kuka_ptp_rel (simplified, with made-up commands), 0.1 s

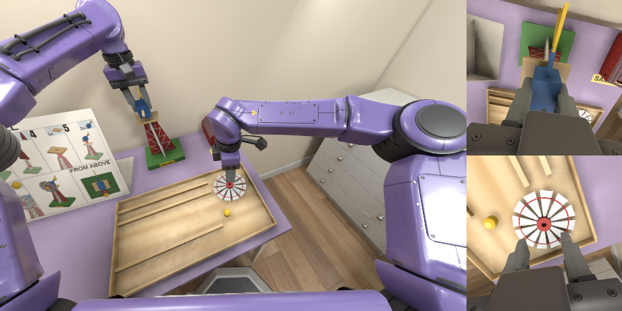R joints 118 19 76 100 85 98 130, 430 2 101, 0 0 -100, 99 11 0, 46. L joints 131 27 51 53 -9 -123 83, 605 288 242, 0 0 -100, 40 -92 0, 33. Torso joints 582. Base. Camera 129 -2 516, 67 -2 -74, -3 -100 0

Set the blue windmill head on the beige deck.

L: PTP_REL {A1 -0.32, A2 0.90, A3 1.02, A4 1.32, A5 -1.27, A6 0.42, A7 0.55}
L: GRIP(23.0)
